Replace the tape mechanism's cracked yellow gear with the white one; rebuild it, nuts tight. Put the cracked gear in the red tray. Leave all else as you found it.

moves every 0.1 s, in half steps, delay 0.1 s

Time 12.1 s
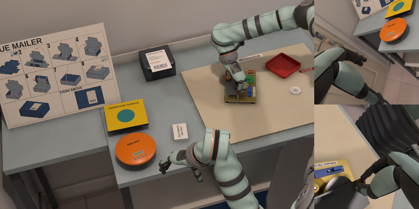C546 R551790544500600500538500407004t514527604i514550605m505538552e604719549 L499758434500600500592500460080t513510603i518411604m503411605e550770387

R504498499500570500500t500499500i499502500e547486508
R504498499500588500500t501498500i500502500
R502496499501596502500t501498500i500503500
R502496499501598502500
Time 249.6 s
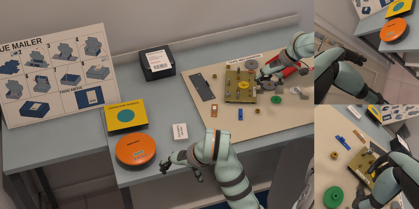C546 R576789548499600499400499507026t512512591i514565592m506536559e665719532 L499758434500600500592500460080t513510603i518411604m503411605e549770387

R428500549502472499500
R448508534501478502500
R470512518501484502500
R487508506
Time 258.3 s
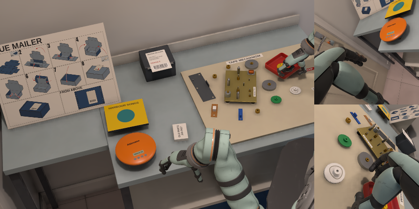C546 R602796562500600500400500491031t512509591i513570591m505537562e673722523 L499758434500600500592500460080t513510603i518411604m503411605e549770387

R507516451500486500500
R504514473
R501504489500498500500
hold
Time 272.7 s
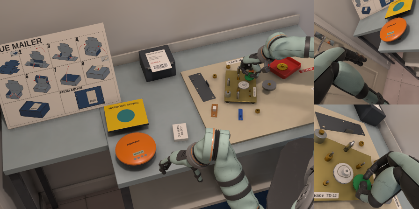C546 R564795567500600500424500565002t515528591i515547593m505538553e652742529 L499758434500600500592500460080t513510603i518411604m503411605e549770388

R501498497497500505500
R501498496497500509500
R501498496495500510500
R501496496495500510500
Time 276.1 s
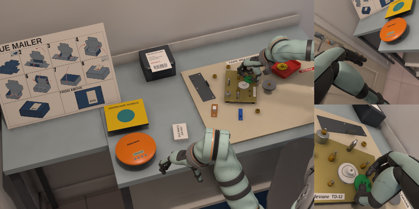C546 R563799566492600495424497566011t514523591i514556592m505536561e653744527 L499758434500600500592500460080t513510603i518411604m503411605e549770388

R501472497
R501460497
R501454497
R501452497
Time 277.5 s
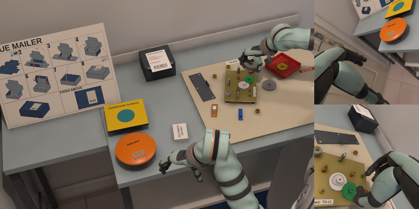C546 R564786566492600495424497566021t514517598i512565601m505536562e655738530 L499758434500600500592500460080t513510603i518411604m503411605e549770388

Ri501514499
Rt499491499
Rt499496499
hold
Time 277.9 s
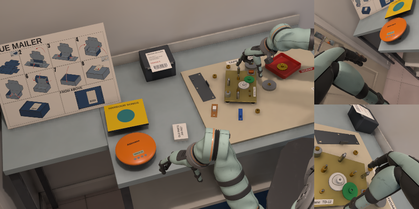C546 R564786566492600495424497566059t513491604i513589604m505536562e655738530 L499758434500600500592500460080t513510603i518411604m503411605e549770388

R499496490500498500500t500509501i500495501
R494496477500492500500t500511501i500489501
R488496458501486497500t500512501i500489501
R481496437503478497500t500511500i500488500
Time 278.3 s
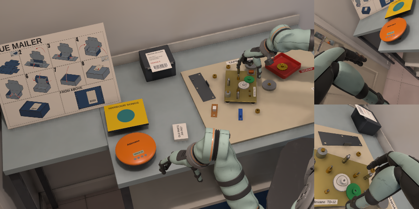C546 R563787563493600495422498562047t513499605i513581605m505536562e655738530 L499758434500600500592500460080t513510603i518411604m503411605e549770388

R475496420503472497500t500512500i500487500
R474496410503468497500t500512500i500487500
R472498404503464497500t500511500i500488500
R472502404503464497500t500510500i500488500
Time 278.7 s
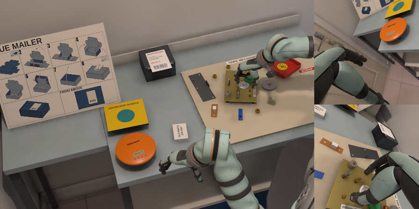C546 R557786545496600497410498544027t513512605i513566605m505536562e654739530 L499758434500600500592500460080t513510603i518411604m503411605e549770388

R475512411503466497500t500508500i500488500
R478528423503468497500t500509500i500495500e477530489
R483536444502474499500t500504500i500495500e483528487
R492534471502482499500t500505500i500498500e489516493
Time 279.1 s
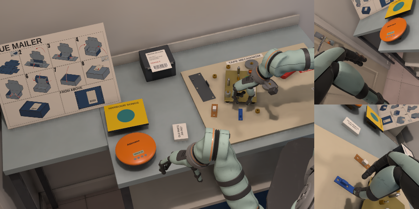C546 R552791528499600499402500520011t513522605i513555605m505536562e649743529 L499758434500600500592500460080t513510603i518411604m503411605e549770387

R498522488500490500500t500502499i500497499
R501508496500496500500t500507498i501492498m500500499
Rt500502500i499500500m500500501
Ri500502501
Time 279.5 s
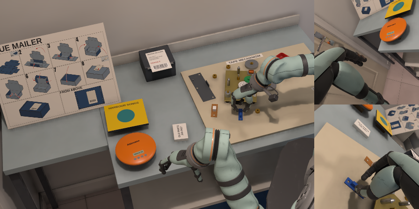C546 R551796526500600500401500514003t513527604i513549604m505536562e647746528 L499758434500600500592500460080t513510603i518411604m503411605e549770388

Rm500500501
R501502497
R503512497500498500500
R503516497
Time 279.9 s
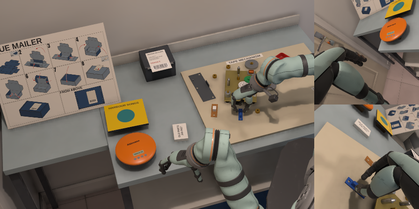C546 R551797526500600500401500514006t513526605i513553606m505536563e647746528 L499758434500600500592500460080t513510603i518411604m503411605e549770388

R501514497500498500500
R501508497
hold
hold
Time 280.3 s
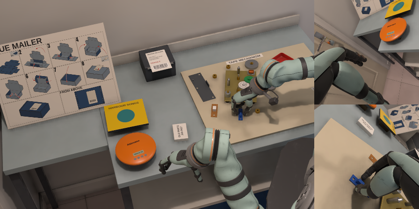C546 R552800525500600500401500512006t513526605i513553606m505536563e647747527 L499758434500600500592500460080t513510603i518411604m503411605e549770388

hold
Rt500506500i500495500
R500498500
Rt499506500i500494500
Rt500506500i501494500
Rt500503500
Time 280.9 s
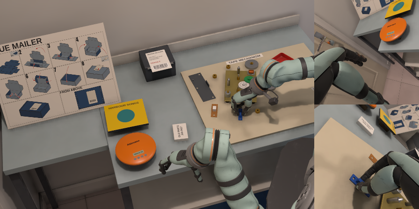C546 R551800526500600500401500512000t513531605i513548606m505536563e647747527 L499758434500600500592500460080t513510603i518411604m503411605e549770388

Rt501505498i501495498m500500499
Rt501508496i501491496m500500498
Rt501512495i502489495m500500497
hold
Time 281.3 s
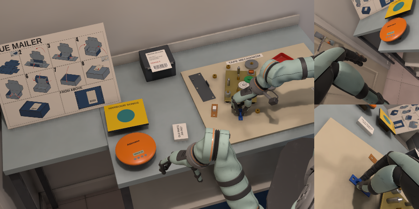C546 R551800526500600500401500512000t513532605i514547606m505536562e647747527 L499758434500600500592500460080t513510603i518411604m503411605e549770388

Ri502489496m500500497
R501492497m500500497
R501486497
R502478499t502511496m500500497
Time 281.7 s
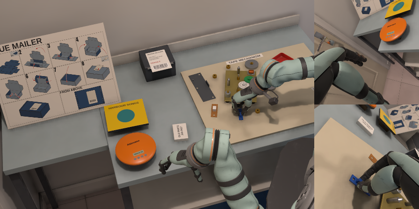C546 R551800526500600500401500512000t513533604i514546606m505536558e647747527 L499758434500600500592500460080t513510603i518411604m503411605e549770388

R503470501
R508462512
R516454530500502500500m500500498
R526458552
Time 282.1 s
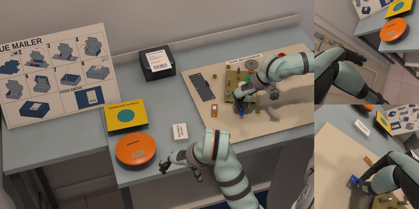C546 R552794527500600500401500512000t513533604i514546606m505536556e648743530 L499758434500600500592500460080t513510603i518411604m503411605e549770388

R537476574500502500500
R539492578m500501498e527452512
R533504567500502500500e520470504
R524512547e511486501
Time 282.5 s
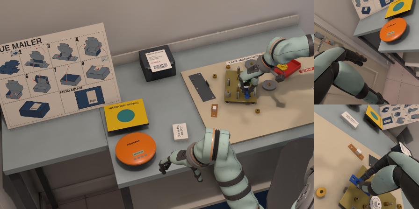C546 R559789542500600499401500514000t513533604i514546606m506537554e654730535 L499758434500600500592500460080t513510603i518411604m503411605e549770388

R515518525502502499500e503502497
R507516508e501508496
R503506501e499504498
hold
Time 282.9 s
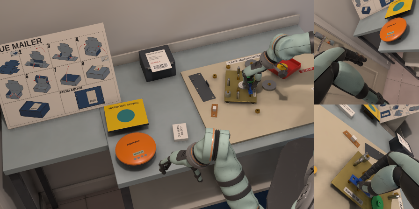C546 R563793549500600499401500515000t513533604i514546606m506538553e655729535 L499758434500600500592500460080t513510603i518411604m503411605e549770387

hold
hold
R499498498501504504500
R501498497503508508500
R501498497503508509500
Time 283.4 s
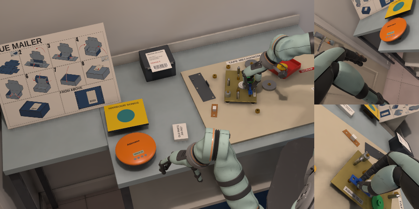C546 R563793549499600500401499516000t513533604i514546606m506538553e655730534 L499758434500600500592500460080t513510603i518411604m503411605e549770387

R501500497503506508500
R501500497502504506500
R501498497
hold
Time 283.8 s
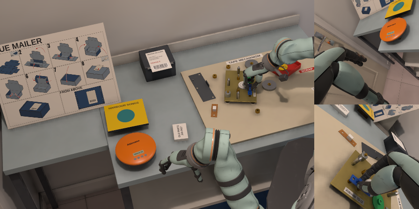C546 R563794549493600502402493521000t513533604i514546606m506538553e658733530 L499758434500600500592500460080t513510603i518411604m503411605e549770387

hold
R501498497
R501500497
R501502497
R499502498
